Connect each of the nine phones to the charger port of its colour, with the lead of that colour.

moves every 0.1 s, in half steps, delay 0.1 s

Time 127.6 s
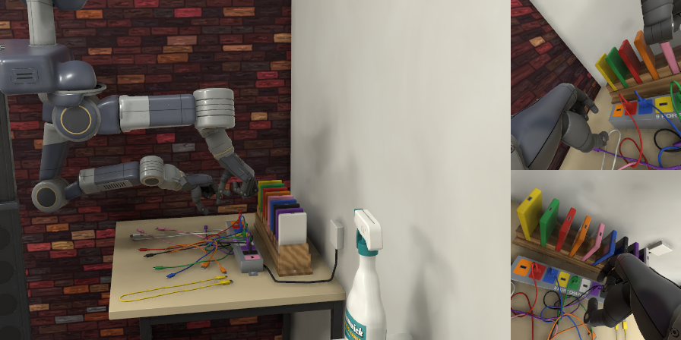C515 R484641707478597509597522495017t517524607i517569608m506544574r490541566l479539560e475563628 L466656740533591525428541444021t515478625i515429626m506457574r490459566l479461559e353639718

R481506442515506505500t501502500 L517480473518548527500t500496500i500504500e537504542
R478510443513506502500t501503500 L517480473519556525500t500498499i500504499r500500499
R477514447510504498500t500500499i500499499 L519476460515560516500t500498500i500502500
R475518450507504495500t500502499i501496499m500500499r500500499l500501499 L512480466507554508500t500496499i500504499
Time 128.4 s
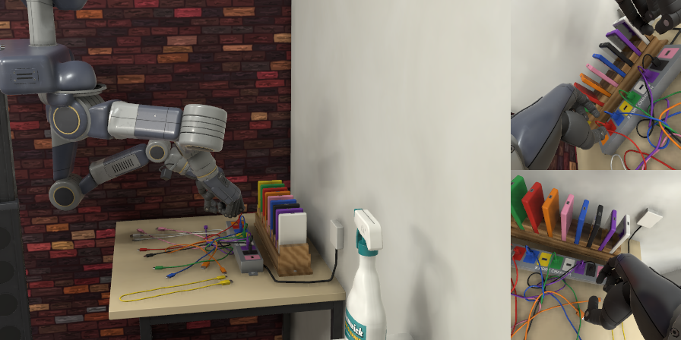C515 R475647685482595526597521492013t517527606i518566607m506543574r490540566l479540560e471568601 L472648727532593519406529518009t515470624i515437625m506457574r490459566l479461559e361640727

R467538477486508482500e510530540 L498494468490552489500
R468540483482510482500 L497494470490552489500
R468546487479510483500r500501500 L495496469491554487500
R473550492479510483500 L494496471489556486500
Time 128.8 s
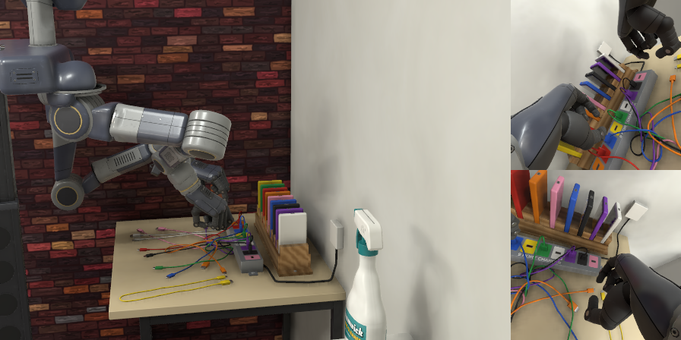C515 R468655679495598517598508484013t517527606i517567607m506543574r490540566l478539560e473574609 L472647719542591498421537549010t515471624i515436625m506456574r490459566l479461559e362640728

R478552496480510486500e498550574 L493498472489558486500
R480554499481508489500e493546570 L493500472489560486500
R484550501485506490500e488544557 L493500477489554486500
R491542500491504496500e490530535 L494500484489542490500
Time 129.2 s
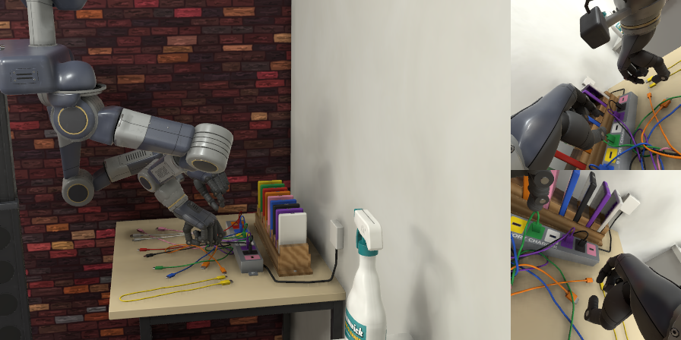C515 R464667678506600502597495477013t517527606i517567607m506543574r490540566l478539560e473585624 L472646713544585473453548574010t515471624i515436625m506456574r490459566l479461559e367639737

R496528498496502498500e492518516 L494498488492528494500
R496512498
R496502498
hold
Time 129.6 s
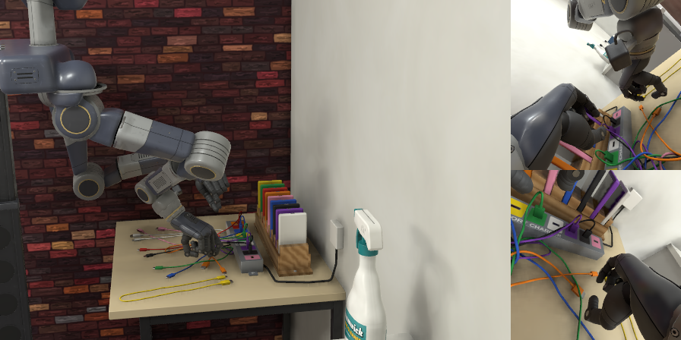C515 R463673678509600498596491475013t517527606i517567607m506543574r490540566l478539560e471590629 L471646710541581458472555579010t515471624i515436625m506456574r490459566l479461559e372637744

hold
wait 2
R500500500
hold
hold
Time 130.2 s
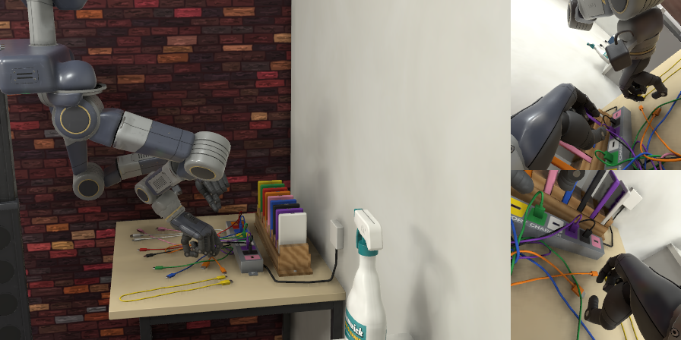C515 R463673678509600498597491475013t517527606i517567607m506543574r490540566l478539560e471590629 L471646710541581458472555579010t515471624i515436625m506456574r490459566l479461559e372637744

R498504508t500497500i500503500
R500510513t499493500i499507500
R501512516i499506500
R502512514
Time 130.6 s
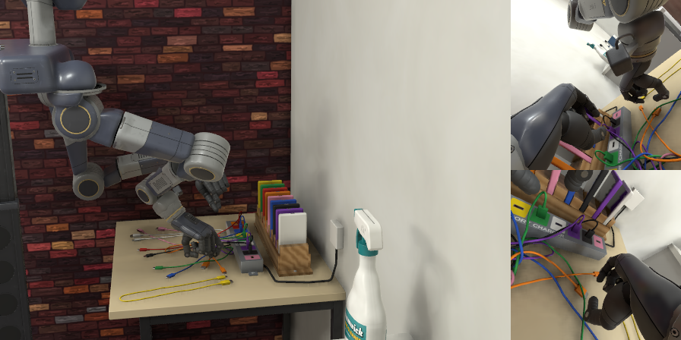C515 R463675679509600498597491475017t517524606i517570607m506543574r490540566l478539560e470591630 L471646710541581458472555579010t515471624i515436625m506456574r490459566l479461559e372637744

R500506509t500499500
hold
hold
hold
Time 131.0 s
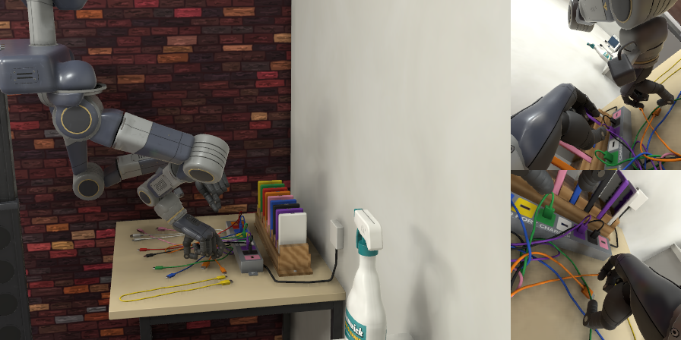C515 R464676681509600498597491475023t516520606i517573607m506543574r490540566l478539560e470592632 L471646710541581458472555579010t515471624i515436625m506456574r490459566l479461559e372637744

R497508501
R499518502
R499522502
R499518497
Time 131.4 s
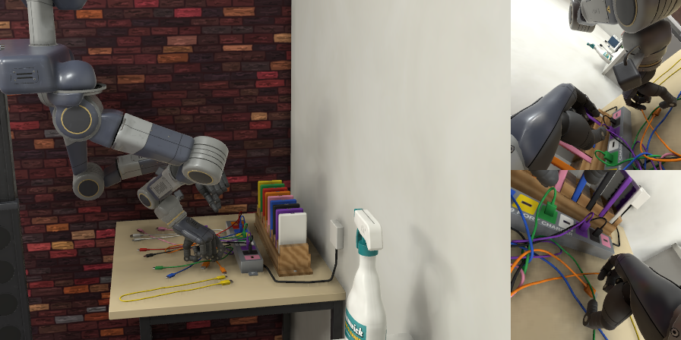C515 R464679682509600498597491475023t516521606i517573607m506543574r490540566l478539560e469594632 L471646710541581458472555579010t515471624i515436625m506456574r490459566l479461559e372637744

R499512488
R501506479e499508479
R500502471e498512463
R500502467e497510461
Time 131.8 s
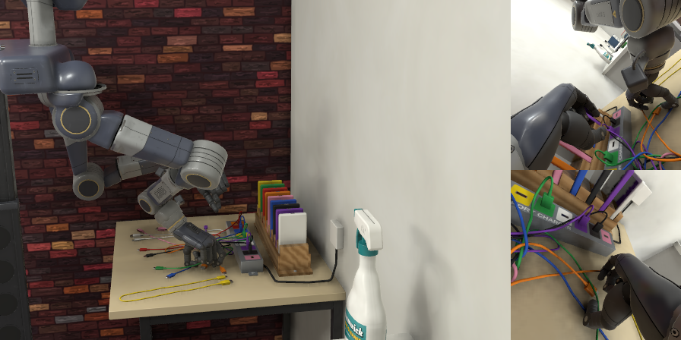C515 R464681679509600498597491475023t517521606i517573607m506543574r490540566l478539560e469595630 L471646710541581458472555579010t515471624i515436625m506456574r490459566l479461559e372637744

R501502465e496508458
R502502468e492512456
R501500474e494508466
R502498481
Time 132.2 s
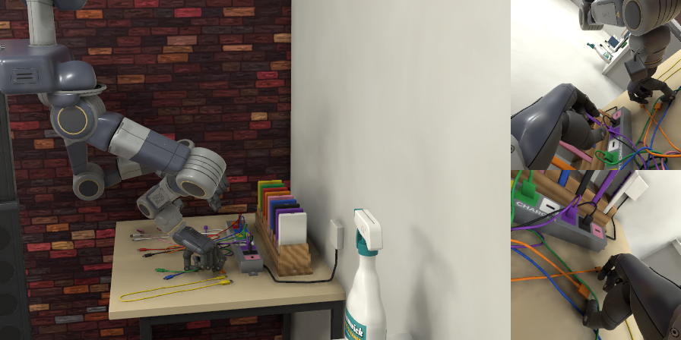C515 R465682672508600498596491475023t517520606i517573607m506543574r490540566l478539560e468598621 L471646710541581458472555579010t515471624i515436625m506456574r490459566l479461559e372637744

R502494496
R500486509
R499468520
R499454526
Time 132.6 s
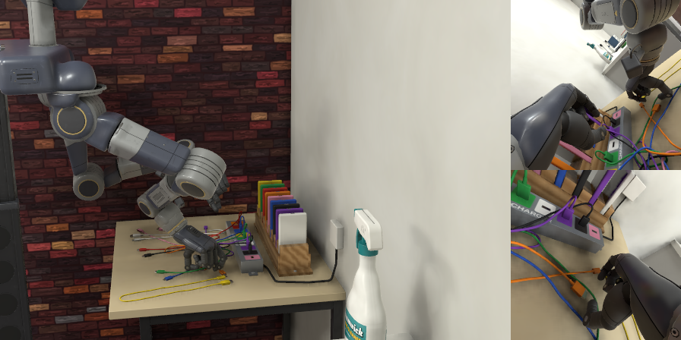C515 R465680672508600498597491475023t517520606i517573607m506543574r490540566l478539560e468598619 L471646710541581458472555579010t515471624i515436625m506456574r490459566l479461559e372637744

R499466517
R497488505
hold
hold
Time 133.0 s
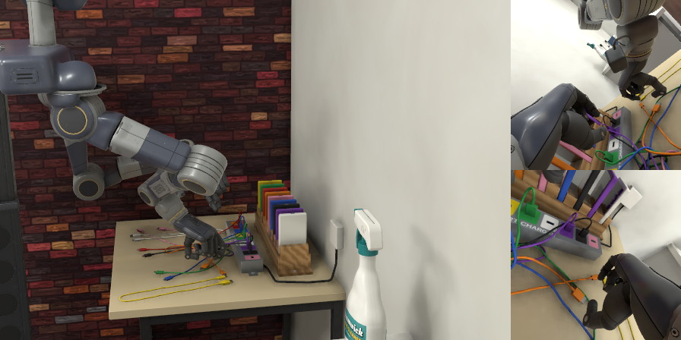C515 R465674675509600498597491475023t517520606i517573607m506543574r490540566l478539560e468596620 L471646710541581458472555579010t515471624i515436625m506456574r490459566l479461559e372637744

hold
R496506509500512500500t501505500i501495500
R495512520500524500500e489526532
R494516522498528499500i500495500
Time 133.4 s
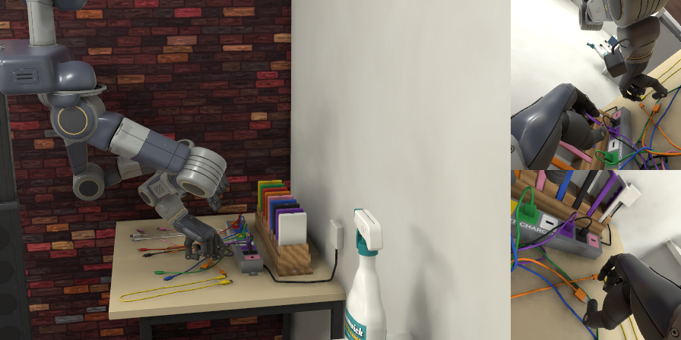C515 R465675676508600498595491470020t517523606i517571607m506543574r490540566l478539560e468597621 L471646710541581459472555579010t515471624i515436625m506456574r490459566l479461559e372637744

R493516519498526499500t500502500i500497500
R495518511500516500500 L498500499
R496518503i500500501
R498512499t500500499i501497499m500500499r500500499
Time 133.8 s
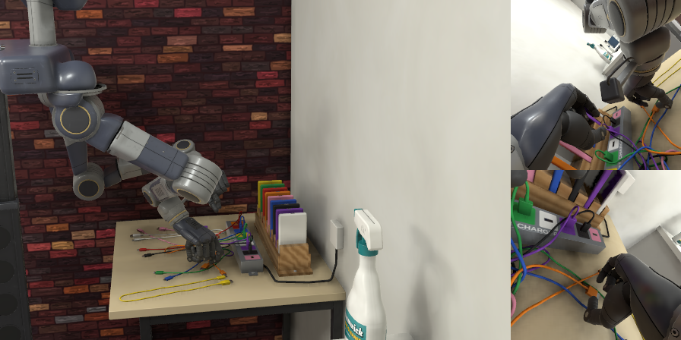C515 R464679680508600495589491456014t517526607i517567608m506543574r490540566l478539560e465604628 L471646710541581458472555579010t515471624i515436625m506456574r490459566l479461559e372637744

R498508499t500501500i500499500m500501500r500499500
Rt500502499i500497499m500500499r500500499
Rt500501500i499501500m500500501r500500501
Ri500501500
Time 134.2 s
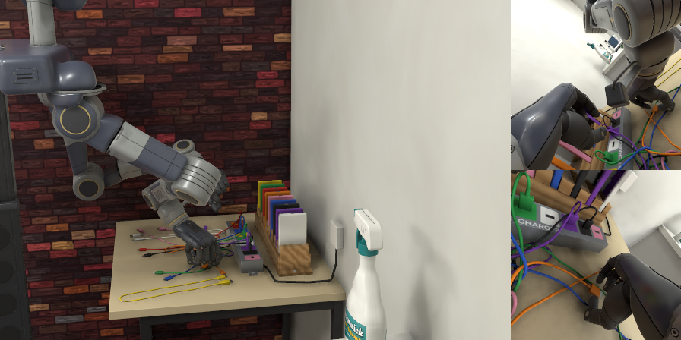C515 R464681680508600496589491456012t517527606i517565607m506544574r490540566l478539560e464605628 L471646710541581458472555579010t515471624i515436625m506456574r490459566l479461559e372637744

hold
Rt500503500i500496500
R498500499t500504500
R498502499t500504500i500495500
Rt500503500i500495500
Ri500495500
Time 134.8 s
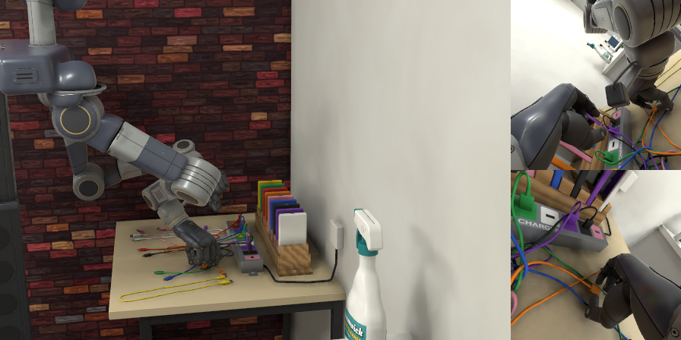C515 R464681680508600496589491456008t517530606i518563608m506543575r490540567l478539560e464605628 L471646710541581458472555579010t515471624i515436625m506456574r490459566l479461559e372637744

Rt500502500i500495500
R498498499t500502500i500495500
R498492499t500500499i500498499m500500499r500500499
R498486499t501503498i501496497m500500497r500500497l501501498
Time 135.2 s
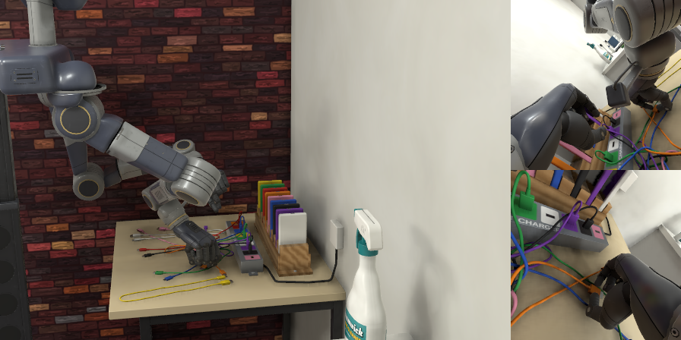C515 R464681680508600496589491456004t517532607i518559609m506543575r490540567l478539560e464605628 L471646710541581458472555579010t515471624i515436625m506456574r490459566l479461559e372637744

R500484500t501504497i501496496
R500484500t501507498i501493497m500500497r500500497l501500497
Rt500507497i501492497m500500497r500500497l500500497
R498496499i502491496m500500497r500500497
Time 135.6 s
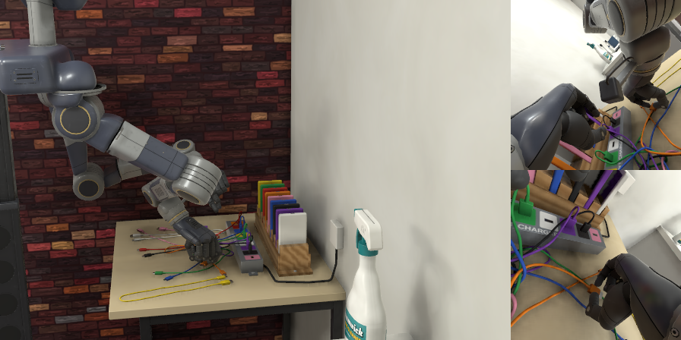C515 R464678680508600496589491456004t518532606i518559608m506544572r490540564l479539557e465604628 L471646710541581458472555579010t515471624i515436625m506456574r490459566l479461559e372637744

Rt500508496m500500497r500500497l500500498
Rm500500497r500500497l501501498
hold
R492494503501508498500m500500497r500501497l500501498
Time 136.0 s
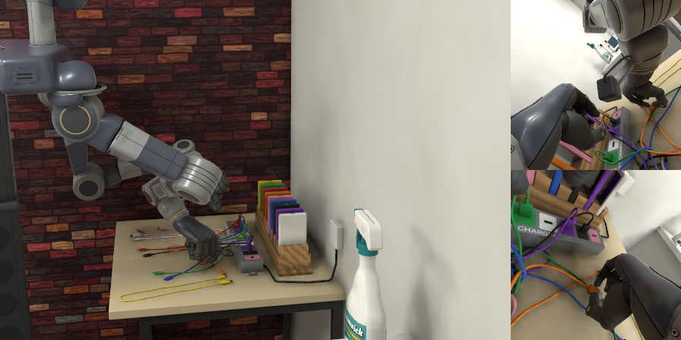C515 R464677680508600496589491456004t518532607i519559609m506544568r490540560l479540554e465604628 L471646710541581458472555579010t515471624i515436625m506456574r490459566l479461559e372637744

R483486512501520498500e492510525
R475486519500528500500m500500497l500501498e487516536
R473492520500532500500e480524537
R471498519500532500500m500501498r499501499l500501499e476526537
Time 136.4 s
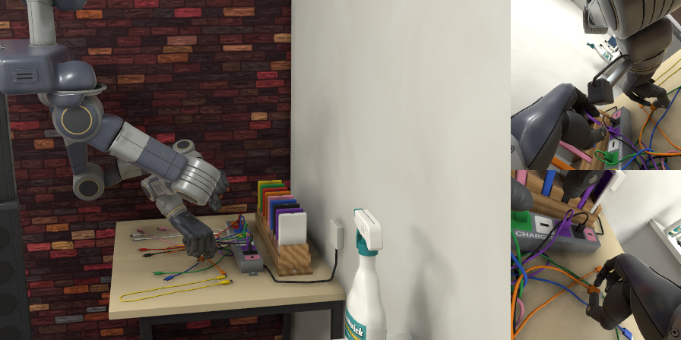C515 R461675682508600495583491445004t518532607i519559609m506544565r490541557l479541552e463606632 L471646710541581458472555579010t515471624i515436625m506456574r490459566l479461559e372637744

R473500520500532500500e476522537
R473500520500532500500e481514540
R473500518500532500500r500502499e490498544
R473502518500530500500e494490546
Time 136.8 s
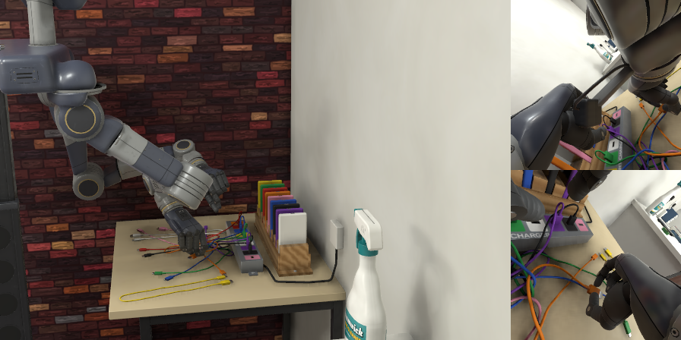C515 R455675687506600493567491426004t518532607i519559609m506545563r490542557l478542551e458611641 L471646710541581458472555579010t515471624i515436625m506456574r490459566l479461559e372637744

R474508521500530500500e489496541
R479518516502524501500e485504531
R490524506502512501500e489506515
R498522499
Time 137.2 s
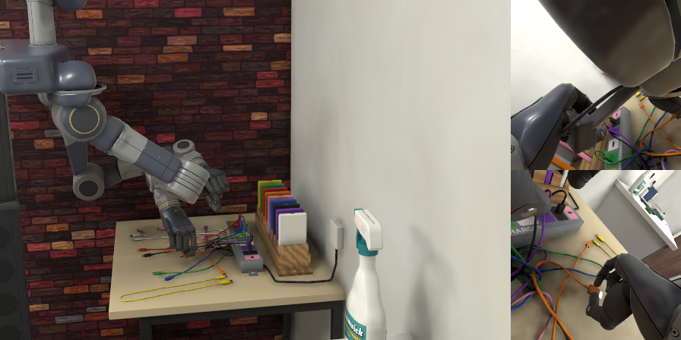C515 R450678691505600492550491414004t518532607i519559609m506545563r490543556l478542551e456610649 L471646710541581458472555579010t515471624i515436625m506456574r490459566l479461559e372637744

hold
hold
hold
Rt500504498i500496498
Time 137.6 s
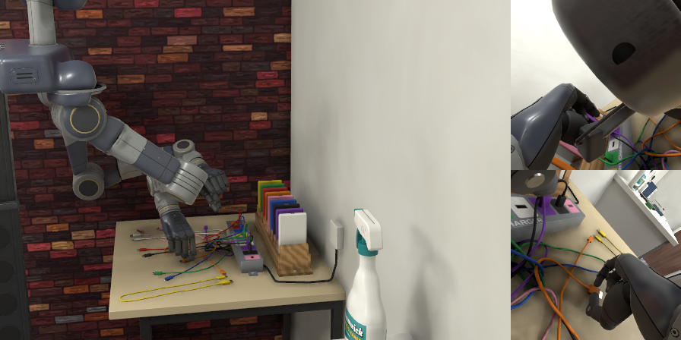C515 R450680691504600492549491413004t518532607i519559609m506545563r490543556l478542551e455611650 L471646710541581458472555579010t515471624i515436625m506456574r490459566l479461559e372637744

Rt501500500i500499500
Rt500498500i500502500
Rt500497500i500503500
Rt500495500i500505500
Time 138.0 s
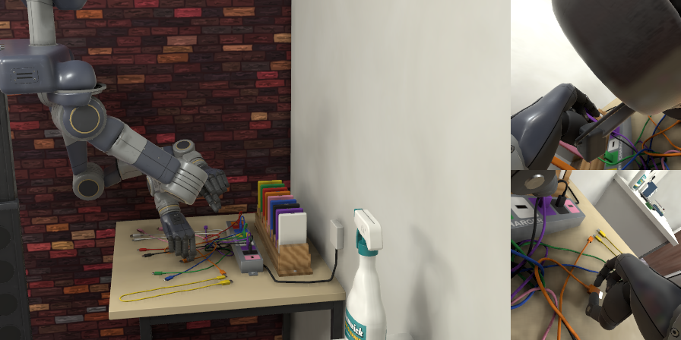C515 R450680691504600492549491413005t518532607i519559609m506545563r490543556l478542551e455611650 L471646710541581458472555579010t515471624i515436625m506456574r490459566l479461559e372637744

Rt499495500i499507500m500499504r500498503l500498502
Rt500497499i499506499m500498507r500499503l501497503
Rm500499509r500498507l501498506
Ri499501499r500500504l500500504
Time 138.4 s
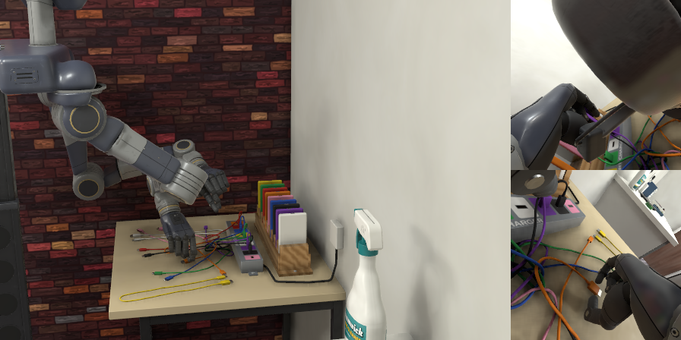C515 R450680691504600492549491413013t517526607i518566608m506543566r490542558l478540553e455611650 L471646710541581458472555579010t515471624i515436625m506456574r490459566l479461559e372637744

Rm500501504r500500502l500500503
Rr500500502l500500502
Rm500500502
Rr500500502l501500502
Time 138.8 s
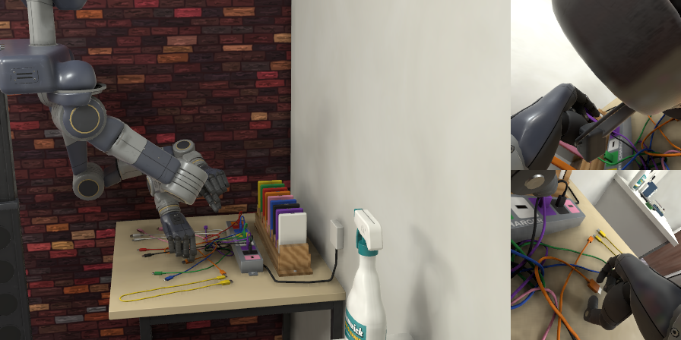C515 R450680691504600492549491413014t518526606i517567608m506544573r490541563l478539558e455611650 L471646710541581458472555579010t515471624i515436625m506456574r490459566l479461559e372637744

Rr500500502
hold
R498496495r500499501
R498490486500502500500r500499501
R501494485500504500500
R503508493
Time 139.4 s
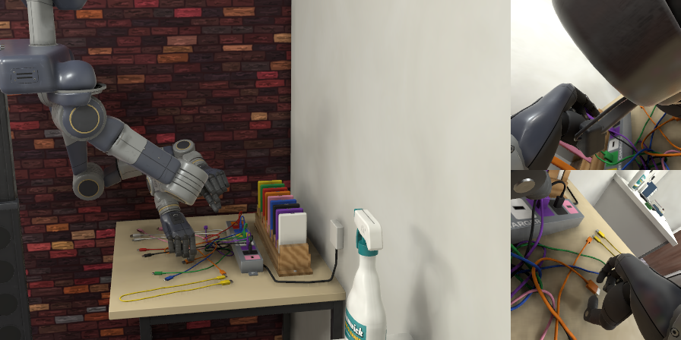C515 R450679690504600492548491413014t518526606i517567608m506543574r490541565l479539559e455611648 L471646710541581458472555579010t515471624i515436625m506456574r490459566l479461559e372637744

R504516500
R502514501
R498506499
R498502499
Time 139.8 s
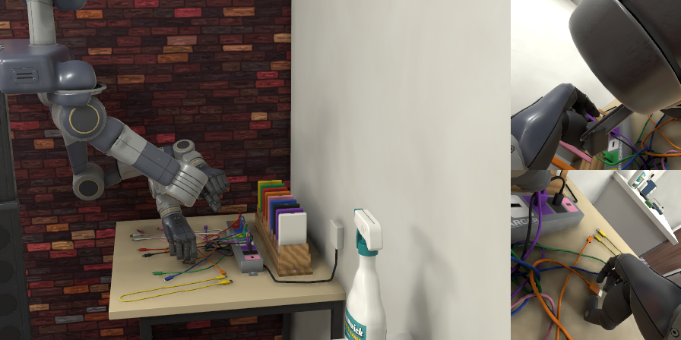C515 R451682689504600492547491412014t518526606i517567608m506543574r490540566l479539559e455612648 L471646710541581458472555579010t515471624i515436625m506456574r490459566l479461559e372637744

Rt499501501
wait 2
Rt500504500i500495500 Lt500505500i500495500
hold
Ri501495500
